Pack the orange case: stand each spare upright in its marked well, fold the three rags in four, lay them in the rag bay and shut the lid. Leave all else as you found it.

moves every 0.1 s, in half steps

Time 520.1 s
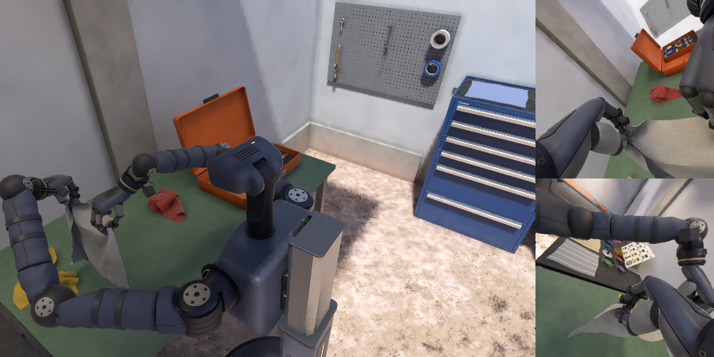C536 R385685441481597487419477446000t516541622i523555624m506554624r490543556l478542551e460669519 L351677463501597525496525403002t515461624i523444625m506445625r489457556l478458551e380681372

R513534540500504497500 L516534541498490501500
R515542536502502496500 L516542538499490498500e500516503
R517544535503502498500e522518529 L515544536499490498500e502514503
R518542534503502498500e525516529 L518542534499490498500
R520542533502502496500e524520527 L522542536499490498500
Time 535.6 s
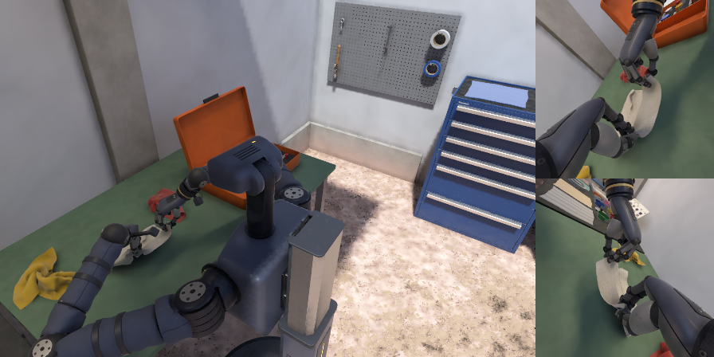C536 R411724486485599494408484465000t516541622i524555624m506554624r490543556l478542551e503691549 L392722457497599512523512403001t514467625i524452625m506449625r490457556l478458551e384696351

R505440494498506507500 L501438492510502503500
R507440492499504506500 L504440489507502502500
R508442491498504504500 L509442488506502501500
R508442491498504504500 L509440488507502502500
R510442490499502506500 L509440488507500502500
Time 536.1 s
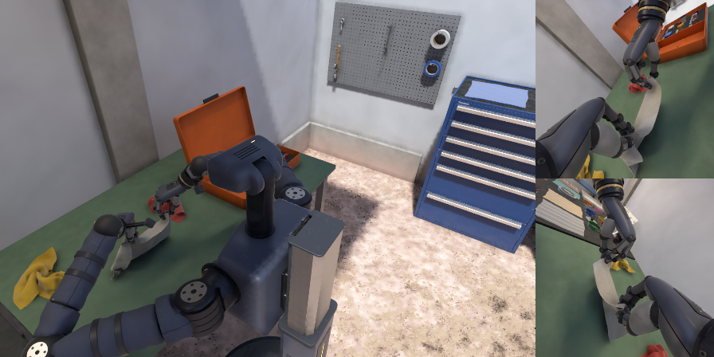C536 R413708484480598493407479469000t516541622i524555624m506554624r490543556l478542551e503684549 L393706455496598519521519404001t514467625i524452625m506449625r490457556l478458551e385690348

R510440490498502507500 L509438488508500501500
R510440490496502505500 L509440488507502500500
R510440490498502504500 L509442488506502501500
R510442490499502506500 L509442488507502502500t502486496
R508444491499504506500e503466498 L507442490507502502500
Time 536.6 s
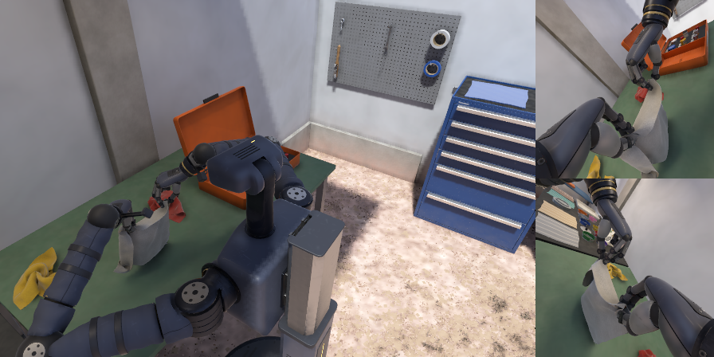C536 R415692481474596492408473471000t516541622i524555624m506554624r490543556l478542551e503677548 L396690452494596526520526406001t514467625i524452625m506449625r490457556l478458551e385685346

R508448491498504504500 L507446490506502501500e502478496
R507456492498502504500 L507456492504502499500e502478493
R506464495 L505464494504500499500e502484496
R503474498500500503500 L504474495503500500500
R502482499 L503482498
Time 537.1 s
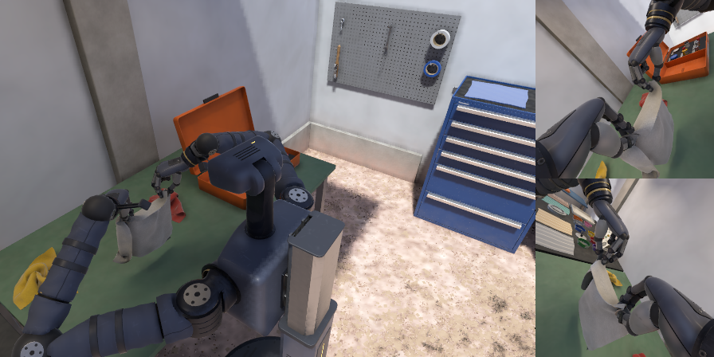C536 R417681480471595491409470473000t516541622i524555624m506554624r490543556l478542551e503671548 L397679450494595530519530407001t514467625i524452625m506449626r490457556l478458551e385680346

R502492499 L502492499
R500498500500502500500
R500500500
hold
L500500500501500502500
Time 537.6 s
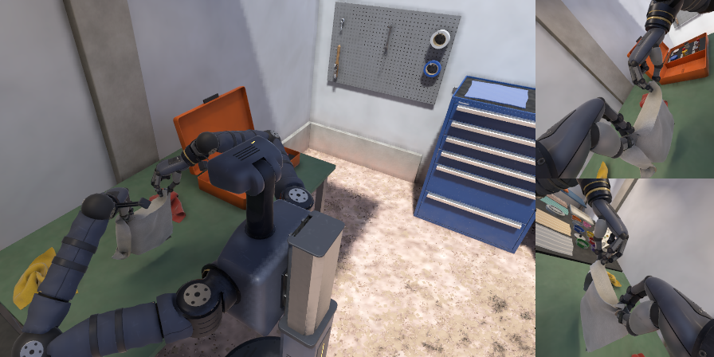C536 R417680479471595491408469474000t516541622i524555624m506554624r490543556l478542551e503671547 L397678450494595530519530407001t514467625i524452625m506449626r490457556l478458551e385680346

hold
hold
hold
hold
hold
